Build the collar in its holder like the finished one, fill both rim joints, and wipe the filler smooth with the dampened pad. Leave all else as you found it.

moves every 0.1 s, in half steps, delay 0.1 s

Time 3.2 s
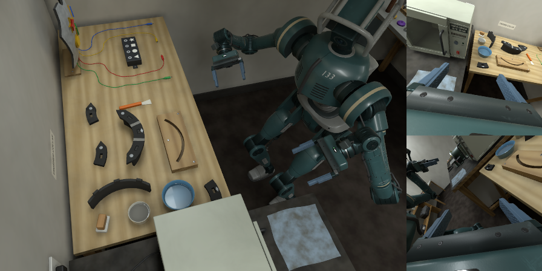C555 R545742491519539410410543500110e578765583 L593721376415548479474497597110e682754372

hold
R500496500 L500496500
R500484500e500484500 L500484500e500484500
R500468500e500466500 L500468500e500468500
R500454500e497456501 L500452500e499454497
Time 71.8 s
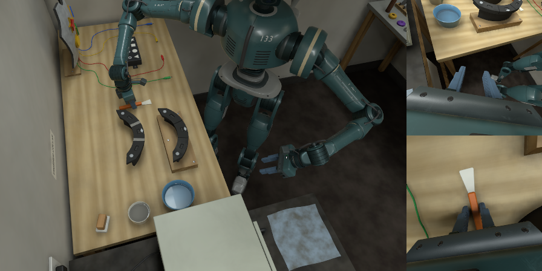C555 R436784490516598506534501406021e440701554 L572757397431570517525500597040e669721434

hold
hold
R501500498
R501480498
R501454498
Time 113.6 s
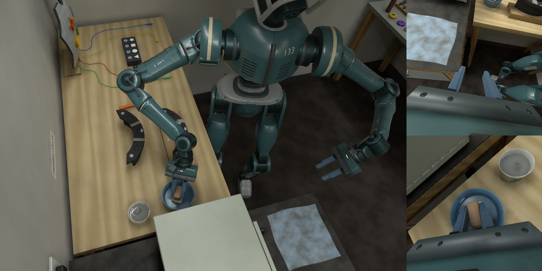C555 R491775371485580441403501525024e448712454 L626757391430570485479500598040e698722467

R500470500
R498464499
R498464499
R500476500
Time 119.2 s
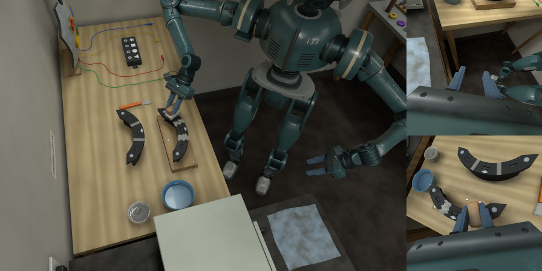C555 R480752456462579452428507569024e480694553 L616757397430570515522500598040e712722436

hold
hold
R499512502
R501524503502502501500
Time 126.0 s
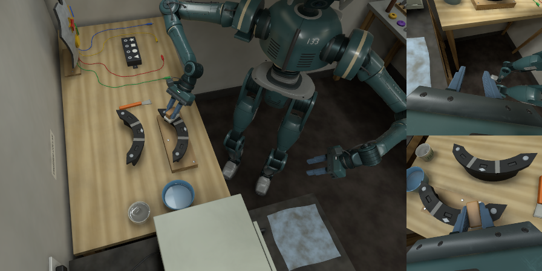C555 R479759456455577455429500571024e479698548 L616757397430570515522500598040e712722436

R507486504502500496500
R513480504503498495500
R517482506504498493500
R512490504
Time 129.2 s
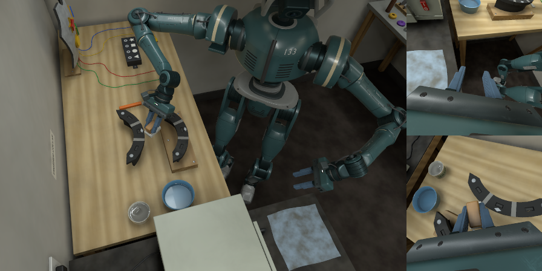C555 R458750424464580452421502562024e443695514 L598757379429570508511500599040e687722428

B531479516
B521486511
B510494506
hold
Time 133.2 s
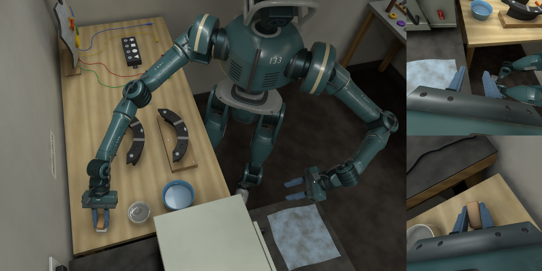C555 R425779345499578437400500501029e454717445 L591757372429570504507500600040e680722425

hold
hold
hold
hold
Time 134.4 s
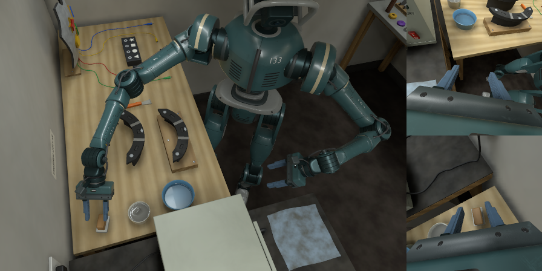C555 R425758345499578437400499501048e447707450 L571752388429569513518500598068e671730418

L413492568501516503500
L414494569501514503500
L414494571499514502500
L413496568499514502500
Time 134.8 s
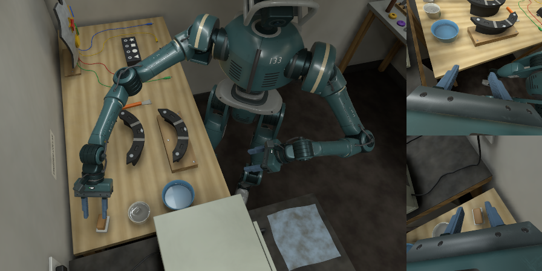C555 R425756345499578437400500501048e446706450 L552750403430568521529500596068e656739412

L413498568501516503500
L414498569502516501500e406534487
L414500569502514501500e403530492
L414502569501514503500e403524497
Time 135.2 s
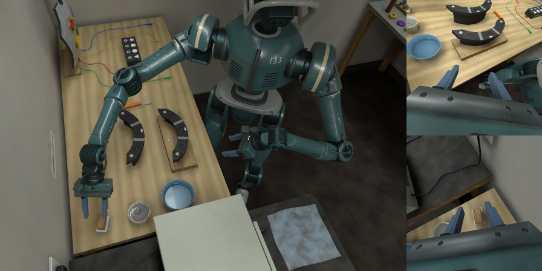C555 R425756345499578437400500501048e446706450 L536749416432567529539500592068e641744409

L415504568501514503500e404520500
L414504569501516503500e404514504
L415506568502514501500e406508509
L415508568502514501500e408504515
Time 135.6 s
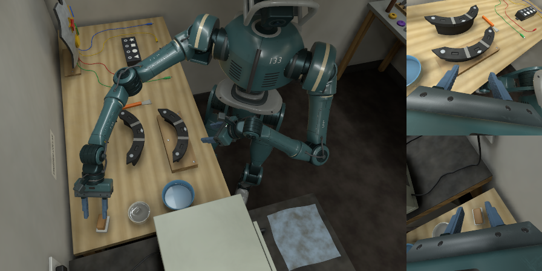C555 R425756345499578437400500501048e446706450 L518750431435566536549500587068e620749409

L415510568501514503500e410502520
L414514569501516503500
L417518568502514501500
L423524562502512501500
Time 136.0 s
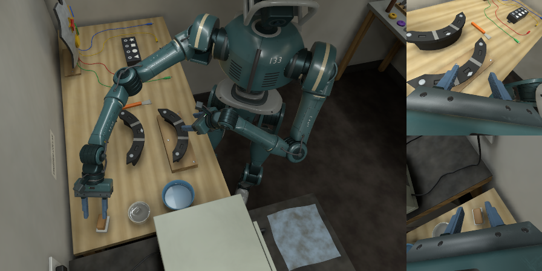C555 R425756345499578437400500501048e446706450 L499752446438565544558500581068e600749412

L432530556501512503500
L451532541501508503500
L468528524502506501500
L487516509
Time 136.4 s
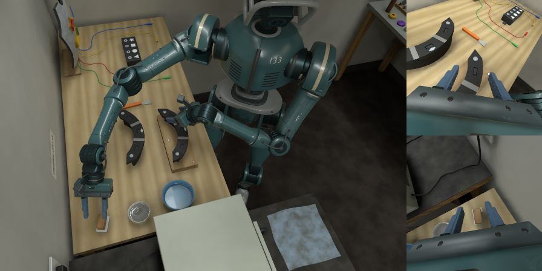C555 R425756345499578437400500501048e446706450 L484759459442565550565500576068e586747419

L496506503
hold
hold
L501514507499496502495
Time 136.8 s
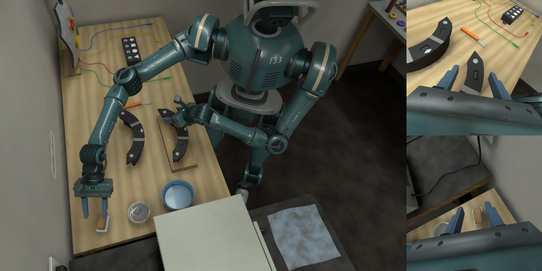C555 R425756345499578437400500501048e446706450 L483760459443564551566500575068e586747419

L499528515501494503492
L497532516e506518523
L495526511
L495514506
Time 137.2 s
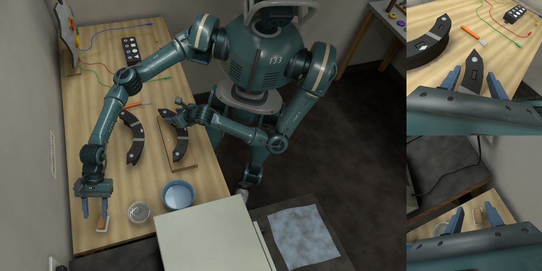C555 R425756345499578437400500501048e446706450 L483764462441564549564500577060e587750422

L499506502
hold
L501500498500500500472
hold
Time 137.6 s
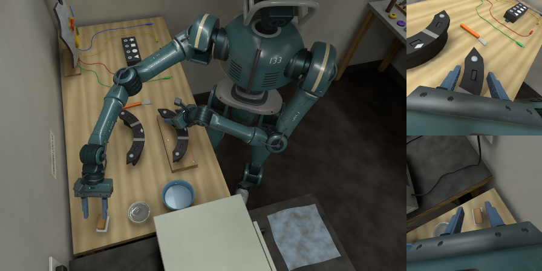C555 R425756345499578437400500501048e446706450 L482766462441563549564500577060e587751423

hold
hold
hold
hold
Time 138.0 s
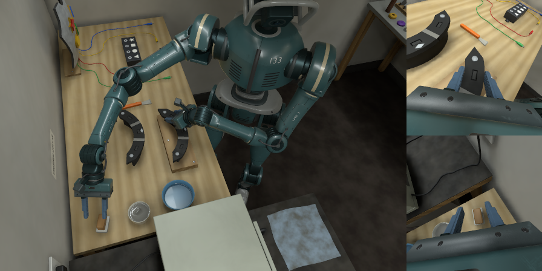C555 R425756345499578437400500501048e446706450 L482766462441563549564500577044e587751423

hold
L499496502
L499494502
hold
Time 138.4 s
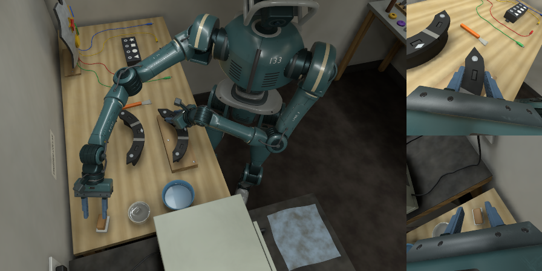C555 R425756345499578437400500501048e446706450 L482766462441564549564500577043e587751423

L499492502
hold
hold
L499496502500500500520
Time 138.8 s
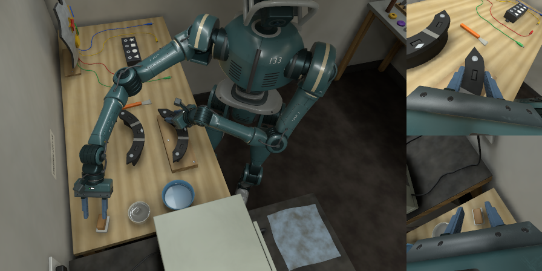C555 R425756344499578437400500501048e446706450 L482766462441564549564500577043e587751423

L499498502
L500500500
hold
hold
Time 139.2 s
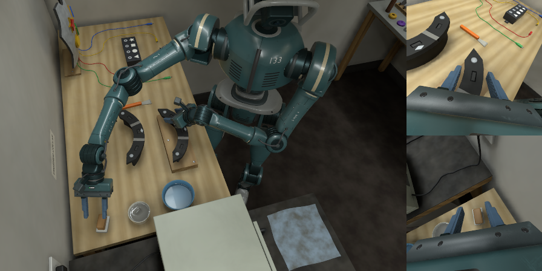C555 R425756345499578437400500501048e446706450 L482766462441563550564500577062e587750423

hold
hold
hold
L500470500
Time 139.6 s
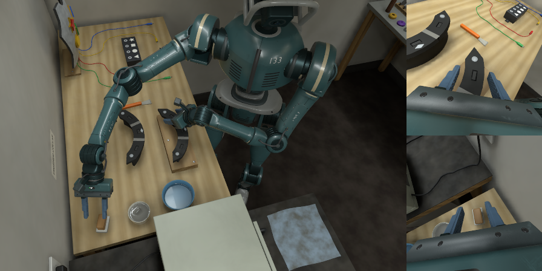C555 R425756345499578437400500501048e446706450 L482766462441564549564500577063e587750423

L502440501
L515420501
L533422501
L558442500e526502484
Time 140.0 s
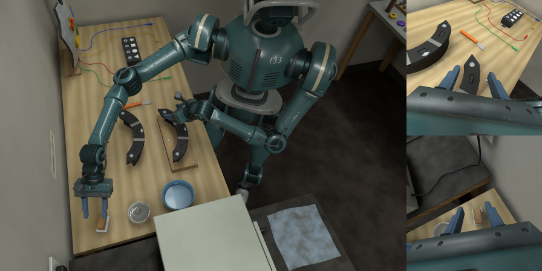C555 R425756345499578437400500501048e446706450 L484753462441564549564500577063e585747419

L573472501500500500500
L566490501
L548496502
L524500501
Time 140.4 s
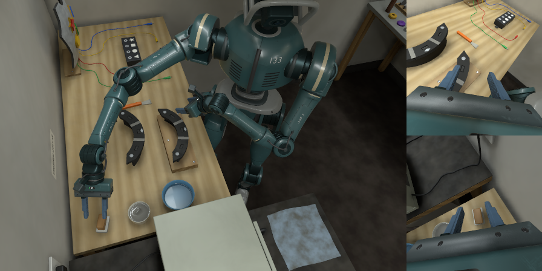C555 R425756345499578437400500501048e446706450 L498747462440563549564500577063e595750417

hold
hold
L500500500
hold
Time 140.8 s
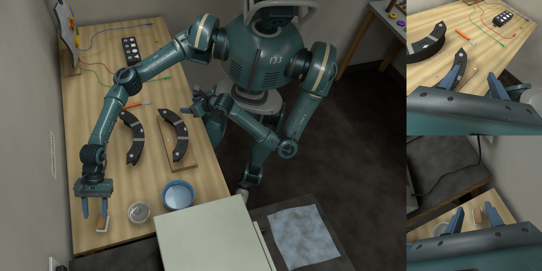C555 R425756345499578437400500501048e446706450 L500747462441563549564500577063e595750417

hold
hold
hold
hold
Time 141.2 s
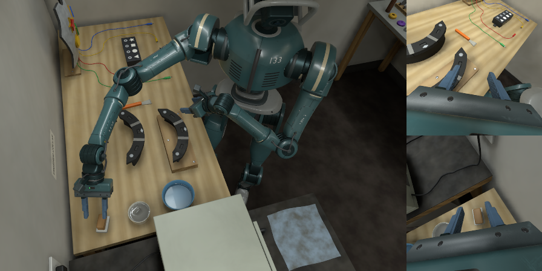C555 R425756345499578437400500501048e446706450 L500747462441563549564500577063e595750417

hold
hold
hold
hold
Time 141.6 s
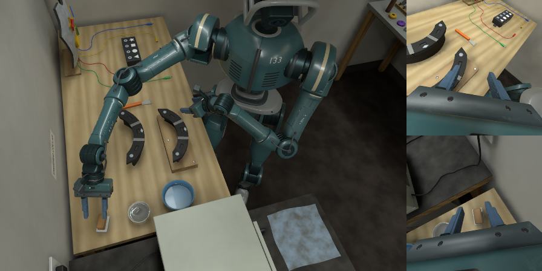C555 R425756345499578437400500501048e446706450 L500747462441563549564500577063e595750417

hold
hold
hold
hold
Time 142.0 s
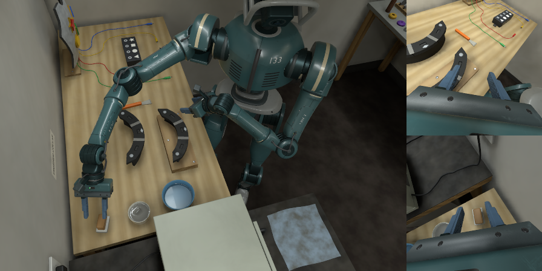C555 R425756345499578437400500501048e446706450 L500747462441563549564500577063e595750417

done
